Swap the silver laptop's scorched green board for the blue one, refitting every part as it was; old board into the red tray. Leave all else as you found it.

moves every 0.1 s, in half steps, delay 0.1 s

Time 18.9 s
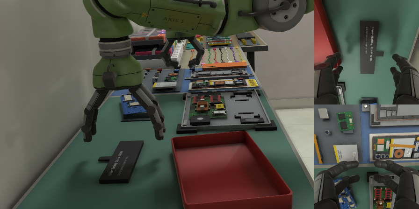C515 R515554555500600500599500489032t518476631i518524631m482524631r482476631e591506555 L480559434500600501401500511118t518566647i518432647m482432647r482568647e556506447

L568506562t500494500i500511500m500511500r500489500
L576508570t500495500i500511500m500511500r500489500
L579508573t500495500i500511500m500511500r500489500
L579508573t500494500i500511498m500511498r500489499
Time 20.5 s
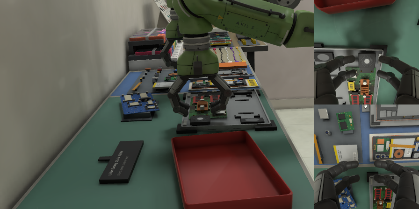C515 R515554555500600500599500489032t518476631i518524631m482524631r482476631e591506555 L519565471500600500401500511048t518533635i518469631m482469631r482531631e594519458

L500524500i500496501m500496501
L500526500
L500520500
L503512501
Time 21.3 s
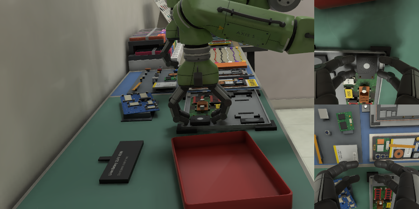C515 R515554555500600500599500489032t518476631i518524631m482524631r482476631e591506555 L519570471500600500401500511050t518533632i518467632m482467632r482532632e594522458

Lt500495499i500505499m500505499r500496499
Lr500496499
Li500504499m500504499r500497499
Lt500497499i500502499m500502499
Lt500495499i500506498m500505498r500494498
Lt500493498i500509497m500508497r500491497
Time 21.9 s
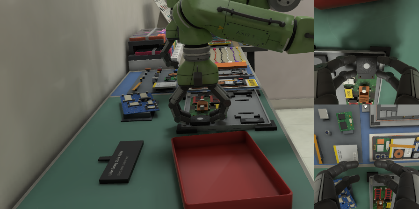C515 R515554555500600500599500489032t518476631i518524631m482524631r482476631e591506555 L519570471500600500401500511043t518529631i518471631m482471631r482530631e594522458

Li500507498m500507498r500493498
Lt500496499i500505499m500505499r500497499
Lt500495498i500506498m500506499r500496499
Lt500494498i500507498m500507498r500495498
hold
L502500499t500493497i500508497m500508497r500493498
L502492499
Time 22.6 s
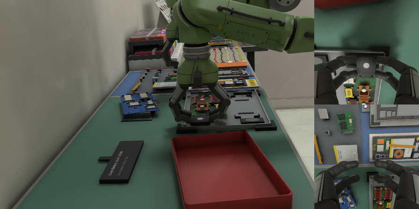C515 R515554555500600500599500489032t518476631i518524631m482524631r482476631e591506555 L519570471500600500401500511040t518528631i518472630m482472630r482527630e594521458

L500482500
L489470496
L473464492
L442472488
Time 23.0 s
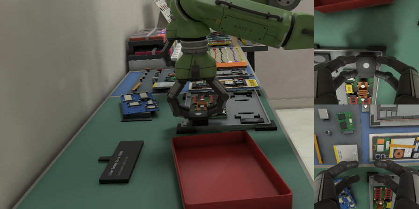C515 R515554555500600500599500489032t518476631i518524631m482524631r482476631e591506555 L517565470500600500401500511040t518527631i518472630m482472630r482527630e593520459

L416486482
L403494477
L403500477
L420514480
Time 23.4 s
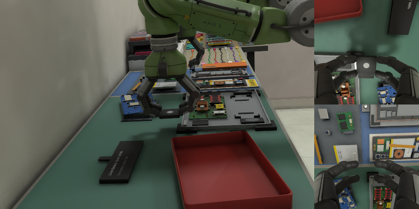C515 R515554555500600500599500489032t518476631i518524631m482524631r482476631e591506555 L499563466501600501401501511040t518527631i518472630m482472630r482527630e577516459

L442528486
L468538492
L488540498
L500534500
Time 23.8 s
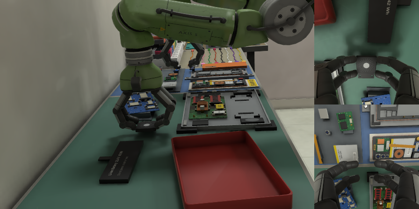C515 R515554555500600500599500489032t518476631i518524631m482524631r482476631e591506555 L488570463501600500401501511040t518527631i518472630m482472630r482527630e564514459

L500520500
L500508500
hold
hold
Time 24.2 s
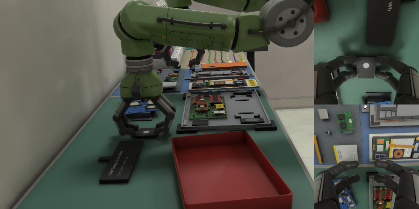C515 R515554555500600500599500489032t518476631i518524631m482524631r482476631e591506555 L487573463500600500401500511040t518527631i518471630m482472630r482527630e564515459

L500500500
hold
hold
hold
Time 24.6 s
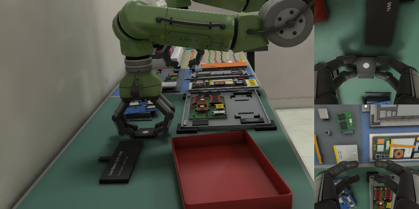C515 R515554555500600500599500489032t518476631i518524631m482524631r482476631e591506555 L487573463500600501401500511040t518527631i518471630m482472630r482527630e564515459

hold
R508500488 Lt500496498i500506499m500506499r500496499
R512504473 Lt500499500i500501500m500501500r500499500
R522510451 Lt500501500i500499500m500499500r500501500
R532514427 Lt500502500i500498500m500498500r500502500
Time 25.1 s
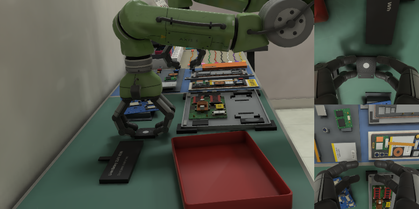C515 R516555553500600500599500489032t518476631i518524631m482524631r482476631e592507554 L487573463500600500401500511040t518527631i518472630m482472630r482527630e564515459

R540516411 L504494500t500503500i500497500m500497500r500503500
R542516401 L506482499t500503500i500497501m500497501r500503500
R543518399498498501500 L504458498t500503501r500503501
R544520400 L502434499r500503501
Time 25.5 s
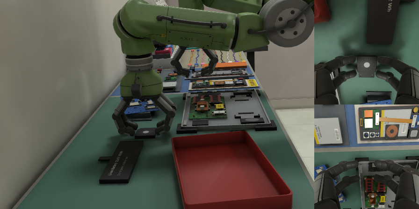C515 R524558534500600501599500489032t518476631i518524631m482524631r482476631e598510551 L488571463500600500401500511045t518530631i518469630m482469630r482529630e565515459

R541522408 L507424491
R533522420 L512430477
R523522447 L522452456
R513520475 L527478442
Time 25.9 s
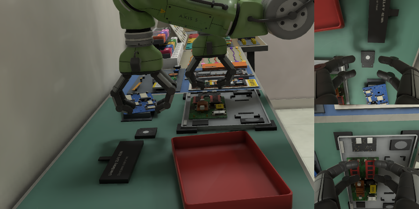C515 R532563515500600501599500489032t518476631i518524631m482524631r482476631e601513547 L489557461499600500401499511048t518532632i518468631m482468631r482532631e565510458

R505510491 L520492461
L510496487
R501500502
hold
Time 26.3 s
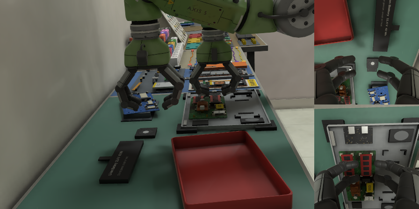C515 R534566511500600500599500489032t518476631i518524631m482524631r482476631e601515547 L493554453499600501401499511048t518532632i518468631m482468631r482532631e568510455

hold
hold
R503508501 L508498488
R501516502 L512500477
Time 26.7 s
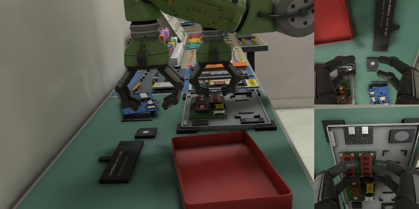C515 R534566511500600500599500489032t518476631i518524631m482524631r482476631e601515547 L493554453500600501401500511048t518532632i518468631m482468631r482532631e568510455

R501518502 L509500485
R501516502 L505498496
hold
hold
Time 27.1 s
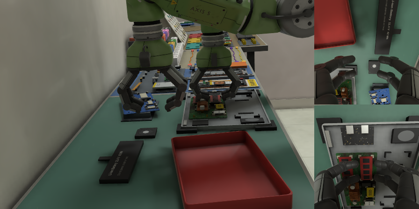C515 R534570511500600500599500490032t518476631i518524631m482524631r482476631e601516547 L494554450500600501401500511048t518532632i518468631m482468631r482532631e569510454

hold
hold
Rt500505500i500497500m500497500r500503500
Rt500507500i500495500m500495500r500505500
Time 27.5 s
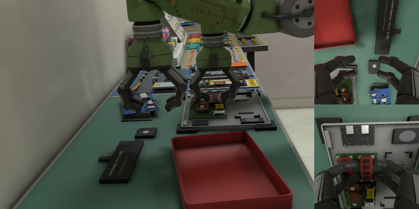C515 R533570511500600500599500489032t518476631i518524631m482524631r482476631e602516547 L494554450500600500401500511048t518532632i518468631m482468631r482532631e569510454

Ri500495500m500495500r500505500
Ri500495500m500495500r500505500
Rt500498499i500498499m500499499r500501499
R503502501t500500498i500496498m500497498r500503498
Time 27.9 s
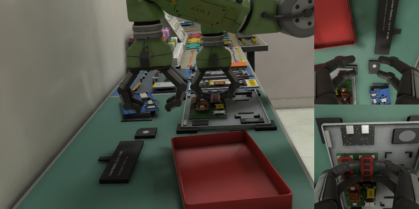C515 R533570511500600500599500489022t518482631i518520631m482519631r482481631e602516547 L494554450500600500401500511048t518532632i518468631m482468631r482532631e569510454

Rt500501498i500496497m500496497r500504497
Ri500496498
Rt500502499i500495498m500495498r500506498
Rt500503499i500494498m500494498
R503496501i500493497m500493497r500507497
R501488502r500508497
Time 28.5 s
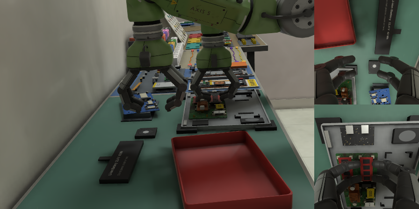C515 R534570511500600500599500489022t518481630i518519630m482519630r482481630e602516547 L494554450500600500401500511048t518532632i518468631m482468631r482532631e569510454

R496478502500498500500t500504498m500493497
R483468507500494500500
R462464514500490500500
R434476524500488500500
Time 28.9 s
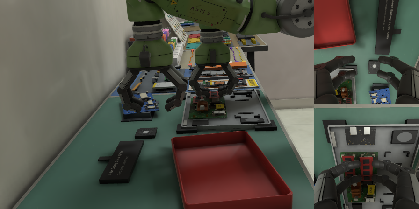C515 R532566512500600500600500492022t518481630i518519630m482519630r482481630e600515546 L494554450500600500401500511048t518532632i518468631m482468631r482532631e569510454

R413490531500486500500
R402498536500486500500
R398498537501486502500
R398498537501486502500
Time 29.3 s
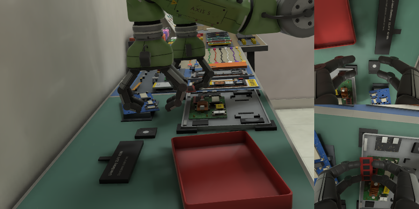C515 R515563518501600500600499501022t518481630i518519630m482519630r482481630e586510544 L494554450500600500401500511048t518532632i518468631m482468631r482532631e569510454

R400496536501486502500
R408498533499488503500
R421500530499490503500
R448502520500492504500
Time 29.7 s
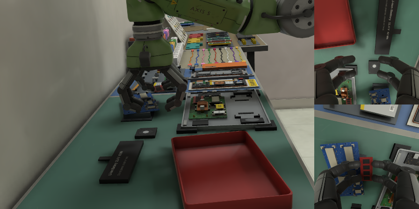C515 R493563526501600500599499511022t518481630i518519630m482519630r482481630e567503543 L494554450500600500401500511048t518532632i518468631m482468631r482532631e569510454

R470502511500494504500
R489502505501496502500
R499500503
hold
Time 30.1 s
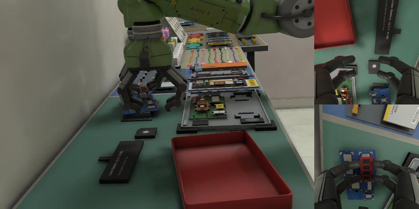C515 R484564529500600500599500516022t518481630i518519630m482519630r482481630e560500543 L494554450500600500401500511048t518532632i518468631m482468631r482532631e569510454

hold
R499508503499502503500
R498518505
R501522506
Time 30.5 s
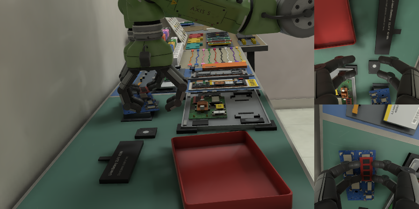C515 R484565529500600500599500516022t518481630i518519630m482519630r482481630e560500544 L494554450500600501401500511048t518532632i518468631m482468631r482532631e569510454

R502518504
hold
hold
R504502500
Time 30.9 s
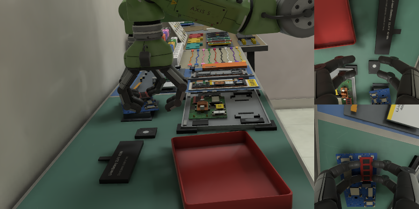C515 R484568529499600500599501515022t518481630i518519630m482519630r482481630e560501544 L494554450500600500401500511048t518532632i518468631m482468631r482532631e569510454

hold
Rt500503498i500495498m500495498r500506497
Rt500501499i500498499m500498499r500502499
R503500501t500499500i500501500m500501500r500499500
R503498501t500498500i500502500
R503496501t500498500i500503500m500503500r500498500
R504486500500502500500t500497500i500503500m500503500r500497500
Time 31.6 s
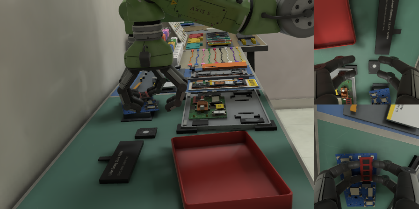C515 R484568529499600500599501515025t518479630i518520630m482519630r482480630e560502544 L494554450500600501401500511048t518532632i518468631m482468631r482532631e569510454

R509476496500504500500t500497500i500503500m500504500r500497500
R529474487500508500500m500503501
R554478479500512500500t500499501i500502501r500498501
R578486469500514500500
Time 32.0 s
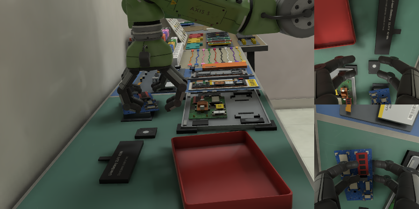C515 R488564527499600500599501511031t518476630i518523630m482523630r482477630e563502544 L494554450500600501401500511048t518532632i518468631m482468631r482532631e569510454

R594494460500516500500e575524496 Le497502499
R601500456499516498500
R601500456499516498500
R593504462501514497500
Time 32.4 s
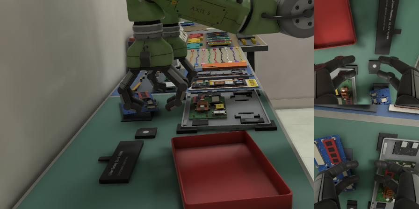C515 R508563519499600500600501499032t518476631i518524631m482524631r482476631e579508543 L494554450500600501401500511048t518532632i518468631m482468631r482532631e569510454

R577508467501512497500
R550514479499510498500
R526518489499508498500
R512512497
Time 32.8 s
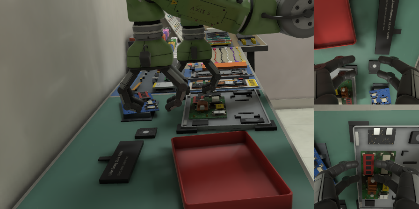C515 R521565513499600500600501491032t518476631i518524631m482524631r482476631e591512544 L494554450500600501401500511048t518532632i518468631m482468631r482532631e569510454

hold
R503500501
hold
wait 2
R501508502500502500500
